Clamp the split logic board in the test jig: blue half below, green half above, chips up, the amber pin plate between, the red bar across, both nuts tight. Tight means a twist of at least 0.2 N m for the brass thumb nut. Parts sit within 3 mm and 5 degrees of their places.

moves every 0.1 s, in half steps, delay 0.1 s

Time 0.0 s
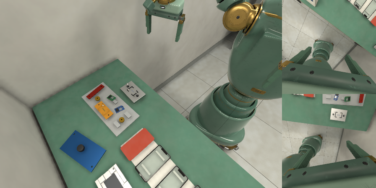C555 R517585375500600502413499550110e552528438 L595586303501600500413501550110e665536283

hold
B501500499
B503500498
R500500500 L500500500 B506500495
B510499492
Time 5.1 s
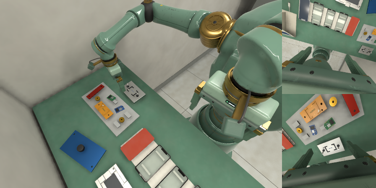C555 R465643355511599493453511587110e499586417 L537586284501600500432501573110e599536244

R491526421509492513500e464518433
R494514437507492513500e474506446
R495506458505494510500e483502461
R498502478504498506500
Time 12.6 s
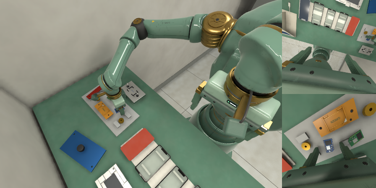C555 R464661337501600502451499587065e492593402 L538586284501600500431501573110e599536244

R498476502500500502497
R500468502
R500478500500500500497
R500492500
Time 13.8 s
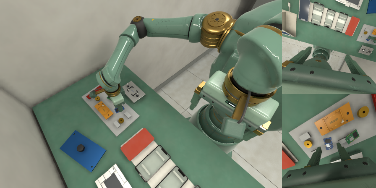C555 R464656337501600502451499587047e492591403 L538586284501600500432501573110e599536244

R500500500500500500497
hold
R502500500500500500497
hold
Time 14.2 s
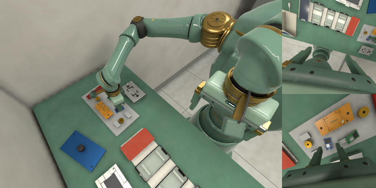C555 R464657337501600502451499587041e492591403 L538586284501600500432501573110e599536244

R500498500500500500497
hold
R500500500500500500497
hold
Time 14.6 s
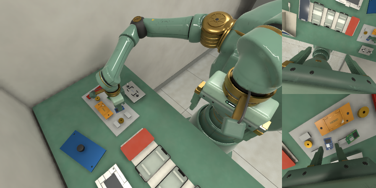C555 R464657337501600502451499587035e492591403 L538586284501600500432501573110e599536244

R502500502500500500497
hold
R502498500500500500497
hold
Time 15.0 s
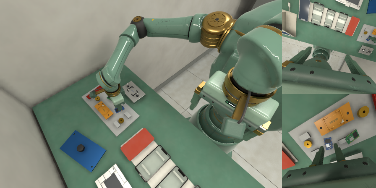C555 R464657337501600502451499587029e492591403 L538586284501600500432501573110e599536244

R500498500500500500497
hold
R500500500500500500497
hold
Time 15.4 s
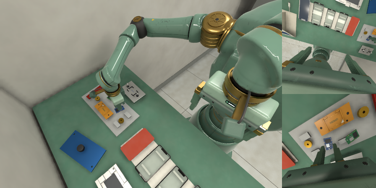C555 R464656337501600502451499587023e492591403 L538586284501600500432501573110e599536244

R502500500500500500497
hold
R502498500500500500497
hold
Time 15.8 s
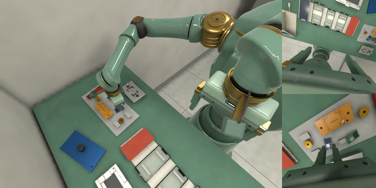C555 R464657337501600502451499587017e492591403 L538586284501600500432501573110e599536244

R500498500498500500497
hold
R500500502500500500497
hold
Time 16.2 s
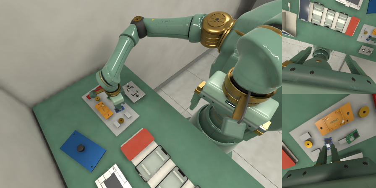C555 R464656337501600501451499587011e492591403 L538586284501600500432501573110e599536244

R502500500500500500497
hold
R502498500500500502497
hold
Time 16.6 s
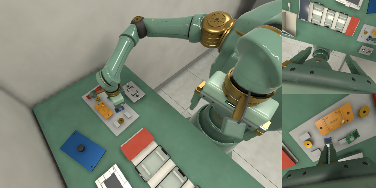C555 R464657337501600501451499587000e492591404 L537586284501600500432501573110e599536244

R500500500500500500540
R500504500
R502506500
R502508500
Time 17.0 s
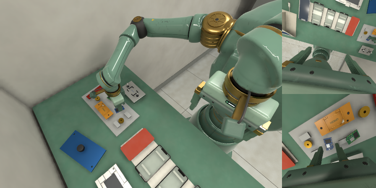C555 R464657337501600501451499587040e492591403 L537586284501600500432501573110e599536244

R502506500
R500504500
hold
hold
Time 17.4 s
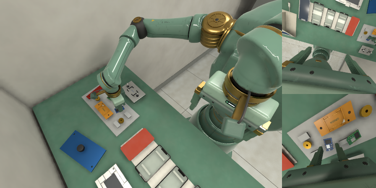C555 R464659337501600501451499587040e492592403 L537586284501600500432501573110e599536244

hold
R502506502
R502514502500500498500
R502518502
R500518500
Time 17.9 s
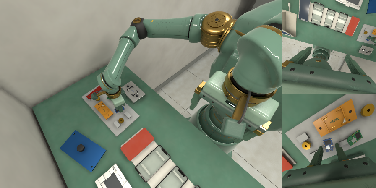C555 R464661338502600501451500587040e492593403 L537586284501600500432501573110e599536244

R500514500
R502508500
hold
R502502500
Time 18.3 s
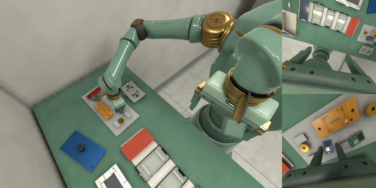C555 R464663337501600501451500587040e492594402 L538586284501600500432501573110e599536244

R502502500500500500497
hold
R502502498500500500497
hold
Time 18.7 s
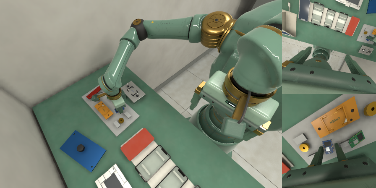C555 R464663337501600502451499587034e492594402 L538586284501600500432501573110e599536244

R500502500500500500497
hold
R500502500500500500497
hold
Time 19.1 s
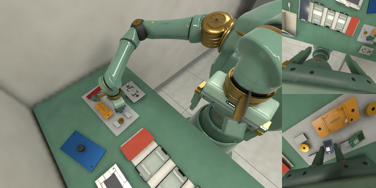C555 R464663337501600502451499587030e492594402 L538586284501600500431501573110e599536244

R500500500500500500497
R500488500
R500474500
R502466500
R502468502
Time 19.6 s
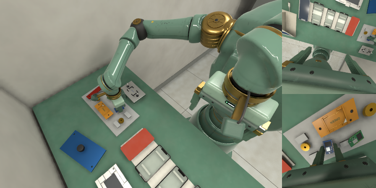C555 R464660337501600502451499587029e492592403 L537586284501600500432501573110e599536244

R500480502
R500492500
hold
hold
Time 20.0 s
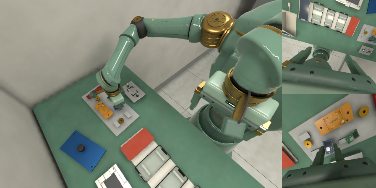C555 R464657337501600502451499587029e492591403 L537586284501600500432501573110e599536244

R502482502500496500490
R506464506500488500500
R511450519500466500500
R518444531500442500500
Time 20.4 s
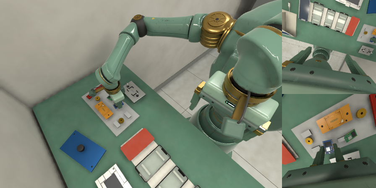C555 R465650339501600502440499580029e493589406 L537586284501600500432501573110e599536244

R527454542500422500500
R533472550500410498500
R534486552502404498500
R535494550502402500500
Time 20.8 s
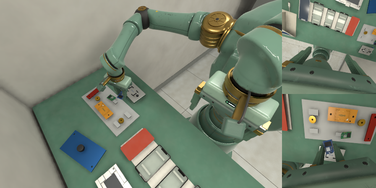C555 R471643350500600502404499529029e498585416 L538586284501600500431501573110e599536244

R535502550500402500500
R533508550500404498500
R531518548500410498500
R527526544500420500500
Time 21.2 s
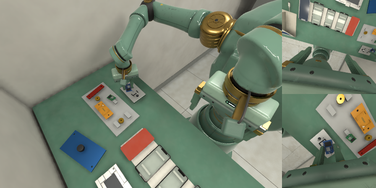C555 R477645362499600501409499460029e506581426 L538586284501600500431501573110e599536244

R520530529500446500500
R511530515500470500500
R504520506
hold
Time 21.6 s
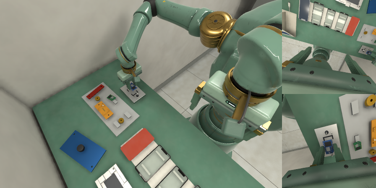C555 R479651366499600501423499436029e508579429 L537586284501600500431501573110e599536244

hold
R502498500
hold
R500502500
R500512500
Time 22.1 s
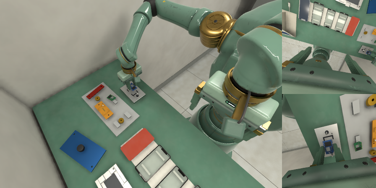C555 R479651366498600501423499436029e508579429 L538586284501600500432501573110e599536244

R500526500500498500500
R498532500
R496528500
R498516500500500502500
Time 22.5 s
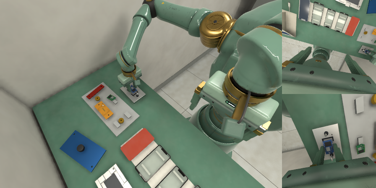C555 R479657366499600501423499436029e507581427 L537586284501600500432501573110e599536244

hold
R502500500
hold
hold
R500504502500500506500
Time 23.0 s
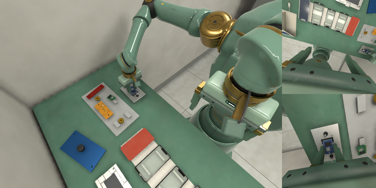C555 R479658366498600501423499436029e507581427 L538586284501600500432501573110e599536244

R498508502499500512500
R498508502
R500506500500500504500
R504502500
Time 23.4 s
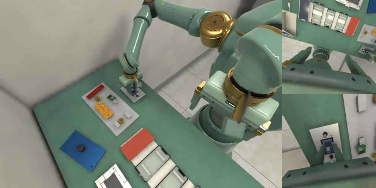C555 R478660367493600500424495436029e507581428 L538586284501600500431501573110e599536244

R506502500
R506500500500500498500
R508502499500500496500
R506502500500500494500
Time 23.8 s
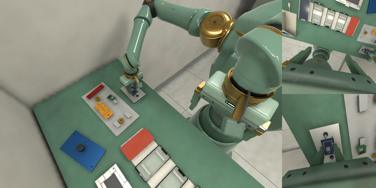C555 R479660366492600501424495436029e507581428 L537586284501600500431501573110e599536244

R504502500501500490500
R502504500
R500504500500500496500
R498502500
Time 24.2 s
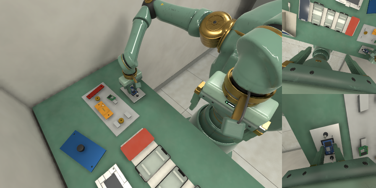C555 R479660367497600501423498436029e507582427 L538586284501600500432501573110e599536244

R498502500500500498500
hold
hold
R500500500
hold
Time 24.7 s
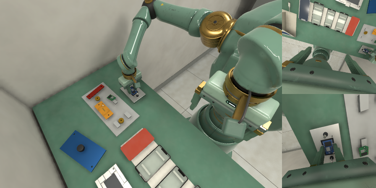C555 R479661366498600501423499436029e506582427 L538586284501600500432501573110e599536244

R500498500
R500498500500500500514
R500498500500500500510
hold
hold
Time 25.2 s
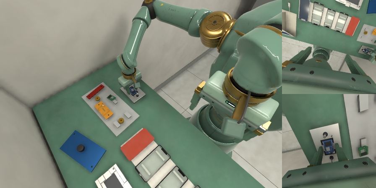C555 R479660366498600501423499436039e506582427 L538586284501600500431501573110e599536244

R502496500
R502480502
R500462502
R500454500
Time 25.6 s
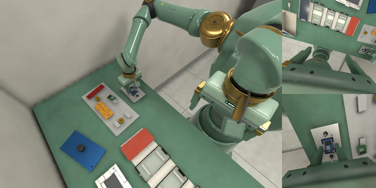C555 R479656367498600501423499436039e507581428 L537586284501600500432501573110e599536244

R500458500
R502474500500500500500
hold
hold
